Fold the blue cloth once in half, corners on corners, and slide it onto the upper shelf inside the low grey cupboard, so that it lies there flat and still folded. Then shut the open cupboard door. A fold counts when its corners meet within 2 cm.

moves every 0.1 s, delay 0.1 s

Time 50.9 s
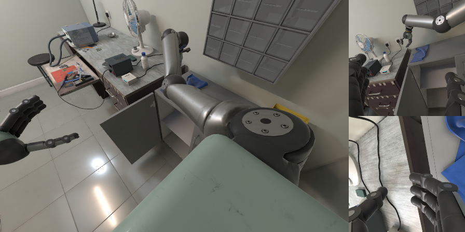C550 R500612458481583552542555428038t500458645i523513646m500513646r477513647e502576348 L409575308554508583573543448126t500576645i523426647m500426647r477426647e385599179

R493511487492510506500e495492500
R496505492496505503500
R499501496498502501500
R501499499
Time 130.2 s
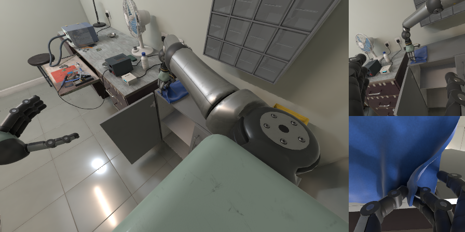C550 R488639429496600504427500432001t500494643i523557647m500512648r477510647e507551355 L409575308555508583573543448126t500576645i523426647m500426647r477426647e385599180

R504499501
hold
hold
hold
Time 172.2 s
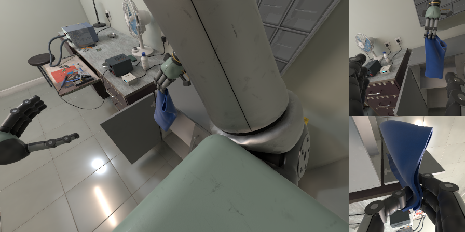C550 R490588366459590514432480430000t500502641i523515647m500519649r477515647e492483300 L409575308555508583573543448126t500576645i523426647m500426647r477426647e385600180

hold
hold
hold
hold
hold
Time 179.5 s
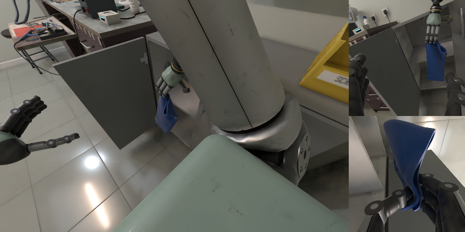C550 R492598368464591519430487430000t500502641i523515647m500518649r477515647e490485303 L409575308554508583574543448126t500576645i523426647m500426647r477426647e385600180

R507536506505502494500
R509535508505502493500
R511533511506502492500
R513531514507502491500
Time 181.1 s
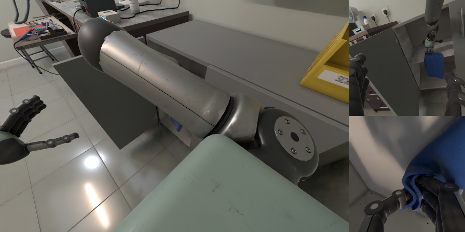C550 R518631408517580557435553446000t500501641i523516647m500518649r477515647e468527317 L409575308554508583574543448126t500576645i523426647m500426647r477426647e385600180

R517500533507501489500
R517500534507501489500
R517500534506501490500
R515501533505500490500
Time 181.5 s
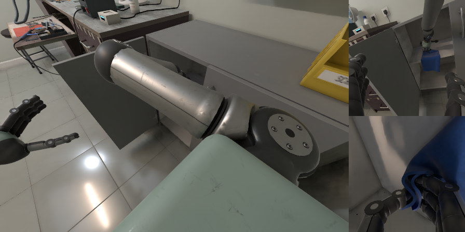C550 R526631423530570564444568452000t500501641i523516647m500518649r477515647e469537322 L409575308554508583574543448126t500576645i523426647m500426647r477426647e385599180

R515501534505500490500
R513501534505500491500
R513501535505499491500
R512502533504499492500
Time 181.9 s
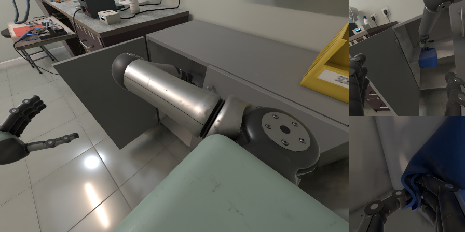C550 R533632440541560569456579458000t500501641i523516647m500518649r477515647e474550330 L409575308554508583574543448126t500576645i523426647m500426647r477426647e385599180

R511502530504499493500
R510501527504499494500
R508501521503499495500
R504499511502499497500
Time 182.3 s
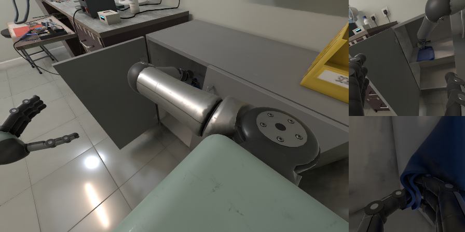C550 R537632451545553572463584461000t500501641i523516647m500518649r477515647e478557335 L409575308554509583573543448126t500576645i523426647m500426647r477426647e385599180

hold
hold
hold
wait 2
R500500500
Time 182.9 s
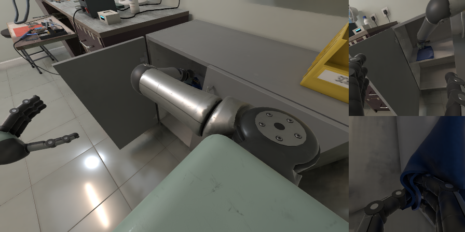C550 R537632452545551573465585462000t500501641i523516647m500518649r477515647e480559336 L409575308555508583573543448126t500576645i523426647m500426647r477426647e385600180

hold
R500499500
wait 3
R502500503501500499500
R504500507501500498500
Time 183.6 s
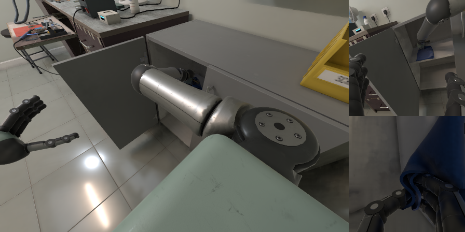C550 R537632453545551573465585462000t500501641i523516647m500518649r477515647e480559336 L409575308555508583573543448126t500576645i523426647m500426647r477426647e385600180

R506500508501500497500
R506499509502500497500
R506500508502500498500
R504500506
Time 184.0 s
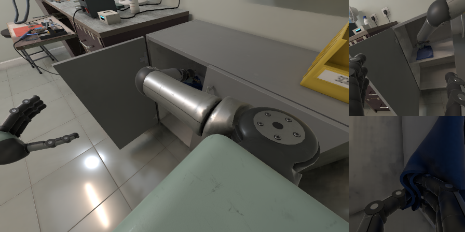C550 R539633457547548574468587464000t500501641i523516647m500518649r477515647e482562338 L409575308554508583573543448126t500576645i523426647m500426647r477426647e385600180

R502499504501500499500
hold
hold
R501499499
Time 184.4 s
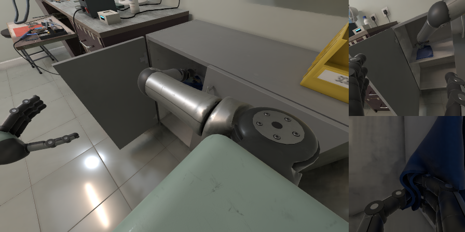C550 R540633458548547574469588464000t500501641i523516647m500518649r477515647e484564339 L409575308555508583573543448126t500576645i523426647m500426647r477426647e385600180

Rt500499499
Rt500487502
Rt500487502
Rt500485503
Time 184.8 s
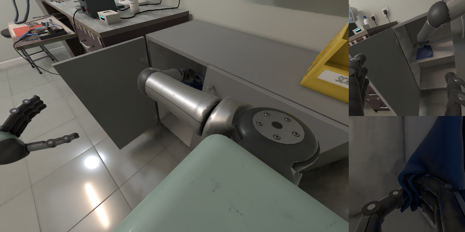C550 R540633458548547574469588464001t500494642i523515647m500513649r477515647e484564339 L409575308555508583573543448126t500576645i523426647m500426647r477426647e385600180

Rt500484503
Rt500484502
Rt500484501
Rt500485500
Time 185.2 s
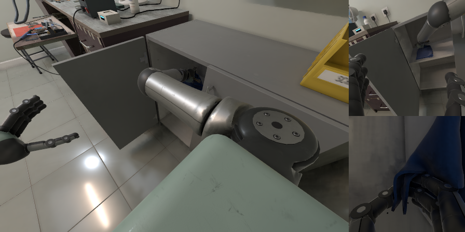C550 R540633458548547574469588464007t500476646i523514647m500500643r477515647e484564339 L409575308555508583573543448126t500576645i523426647m500426647r477426647e385600180

Rt500487499
hold
hold
hold
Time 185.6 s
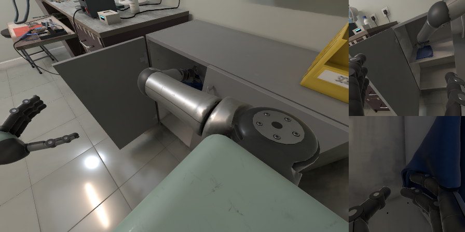C550 R540633458548547574469588464017t500462645i523514647m500497641r477515647e484564339 L409575308555508583573543448126t500576645i523426647m500426647r477426647e385600180

hold
hold
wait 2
R504494501
R508490502
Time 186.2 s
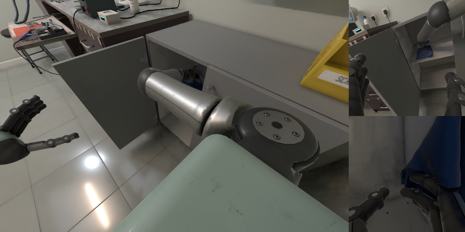C550 R540633458548547574469588464018t500461645i523514647m500496641r477515647e484564339 L409575308555508583573543448126t500576645i523426647m500426647r477426647e385600180

R510488502
R510488502501500500500
R510489502501500499500
R509492502
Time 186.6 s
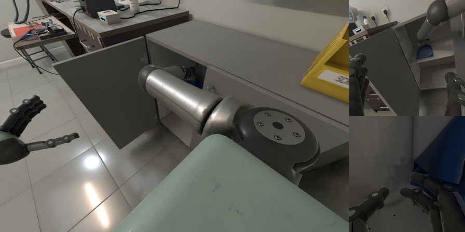C550 R544628459548546575469589465018t500461645i523514647m500496641r477515647e485561340 L409575308555508583573543448126t500576645i523426647m500426647r477426647e385600180

hold
R502498500
hold
hold
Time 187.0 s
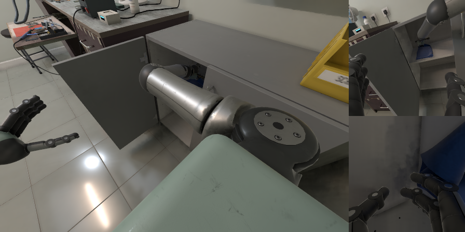C550 R546627460549546575470589465018t500461645i523514647m500496641r477515647e485561341 L409575308555508583573543448126t500576645i523426647m500426647r477426647e385600180

hold
hold
R500499499
hold
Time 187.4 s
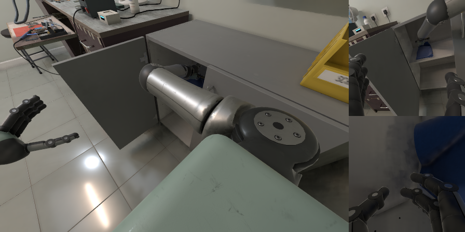C550 R546627460549546575470589465018t500461645i523514647m500496641r477515647e485561341 L409575308555508583573543448126t500576645i523426647m500426647r477426647e385600180

hold
hold
hold
R494498490500500502500
R488497479499501504500
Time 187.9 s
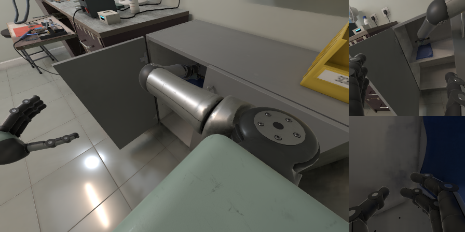C551 R546627459548546574470589465018t500461645i523514647m500496641r477515647e485561341 L409575308555508583573543448126t500576645i523426647m500426647r477426647e385599180

R482497473498501505500
R480497471497502505500
R479498472496502506500
R479499474496502506500
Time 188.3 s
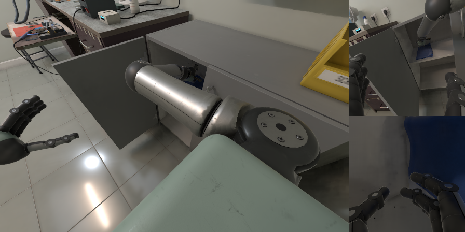C550 R538626448546552572463585463018t500461645i523514647m500496641r477515647e477555334 L409575308555508583573543448126t500576645i523426647m500426647r477426647e385600180

R482499479497502504500
R485500484497501503500
R492500491498501502500
R498499497
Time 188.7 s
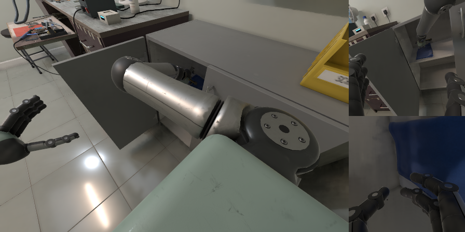C550 R530626440544558569457581460018t500461645i523514647m500496641r477515647e471549328 L409575308555508583573543448126t500576645i523426647m500426647r477426647e385600180

hold
hold
R490500491498500503500
R479500481495501506500
R470499474492502508500
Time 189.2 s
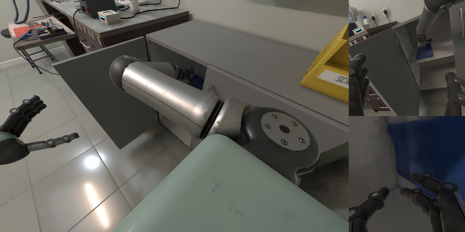C551 R528626438543560568455579459018t500461645i523514647m500496641r477515647e470547326 L409575308554508583573543448126t500576645i523426647m500426647r477426647e385599180

R467500472490502510500e495473488
R466500472489501511500e498470490
R466500472488501511500e501470492
R465500471487500512500
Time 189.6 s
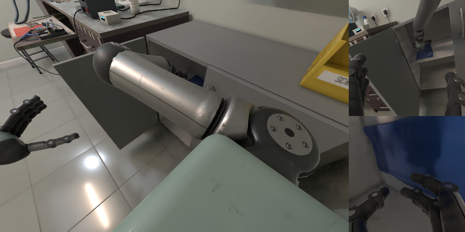C550 R514627426535574558444566450018t500461645i523515647m500496641r477515647e468537320 L409575308555508583573543448126t500576645i523426647m500426647r477426647e385600180

R467500471487500512500
R466498471488499512500
R465495472489498512500
R466492475491498512500
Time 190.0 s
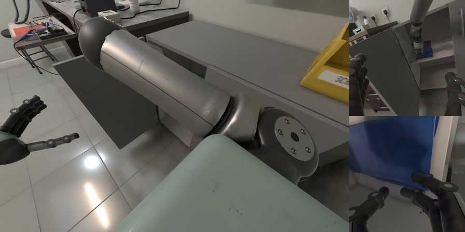C550 R496627412519589542434543439018t500461645i523515647m500496641r477515647e469523316 L409575308555508583573543448126t500576645i523426647m500426647r477426647e385600180

R468491478493498512500
R472492482494498510500
R479493485495499508500
R489496491
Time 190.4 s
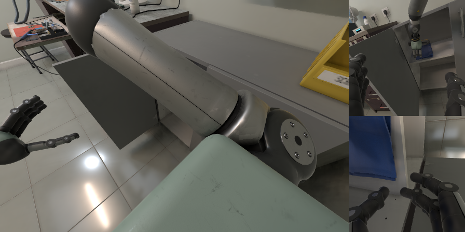C550 R484624403505594534431528434018t500461645i523515647m500496641r477515647e471517314 L409575308555508583573543448126t500576645i523426647m500426647r477426647e385600180

hold
R500500500
hold
hold
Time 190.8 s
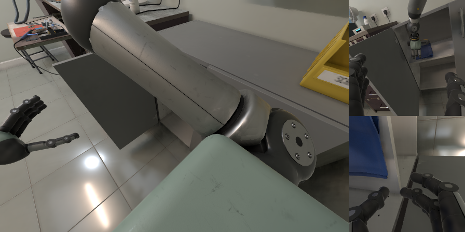C550 R481623401502595532430524433018t500461645i523515647m500496641r477515647e471515313 L409575308555508583574543448126t500576645i523426647m500426647r477426647e385600180

hold
R498490496498499503500e506490502 L495508508501500505500t500496500i500504500m500504500r500504500
R495480492497500506500e511481501 L489518516502499510500t500493500i500507500m500507500r500507500
R494473491496500507500 L485523521503499512500t500490500i500509500m500509500r500509500
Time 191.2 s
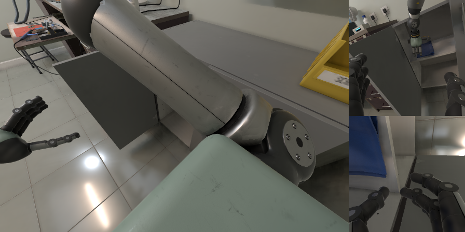C550 R480621400499595530429521432018t500461645i523515647m500496641r477515647e472513313 L407578311554510584571547448126t500573645i523429647m500429647r477429647e385599181

R494470489495500508500 L482527523503500514500t500490500i500510500m500510500r500510500
R495467489495500508500 L481528525502500515500t500491500i500510500m500510500r500510500
R496467490495499508500 L482527525502500515500t500492500i500511500m500511500r500511500
R497467490495499508500 L482527524502500515500t500494500i500511500m500511500r500511500
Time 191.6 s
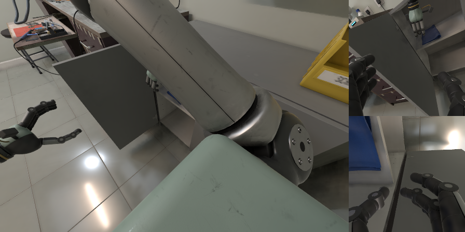C550 R477607395488596524428508431018t500461645i523515647m500496641r477515647e478503312 L400590321551518584560563450103t500562646i523441647m500441647r477441647e383598189

R498466490496500508500 L481529524502500515500t500494500i500511500m500511500r500511500
R498465490497500507500 L481529525502500515500t500493500i500511500m500511500r500511500
R499466491498499507500 L481528524502500515500t500492499i500511500m500511500r500511500
R499465492499499507500 L481528525502501515500t500491499i500511500m500511500r500511500
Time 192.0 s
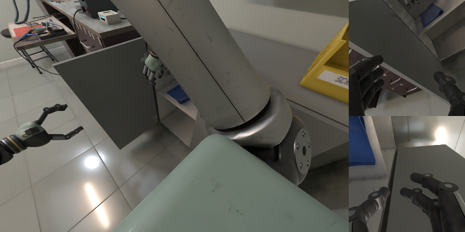C550 R475593391477595519428497431018t500461645i523515647m500496641r477515647e485493309 L391602332547526584544576452083t500555646i523455647m500455647r477455647e381595199

R500466492499499506500 L481527525501501515500t500491500i500512500m500512500r500512500
R501465493500499505500e517482490 L481527525501501515500t500490500i500512500m500512500r500512500
R502466494501499505500 L481527524501502515500t500490500i500512500m500512500r500512500
R502464494501499505500 L481528524501502515500t500490500i500512500m500512500r500512500
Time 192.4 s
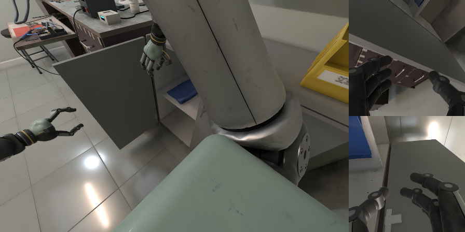C550 R475578388469593519430491429018t500461645i523515647m500496641r477515647e491485304 L382615343543534584525585453059t500545645i523468647m500468647r477468647e381591210

R502465495501499504500 L482527524501502514500t500490500i500512500m500512500r500512500
R502465496502499503500 L483529526500502514500t500489500i500512500m500512500r500512500
R502465496502499503500 L487527527500502513500t500488500i500511500m500511500r500511500
R502464497503499503500 L501522527500502510500t500488500i500506500m500506500r500506500
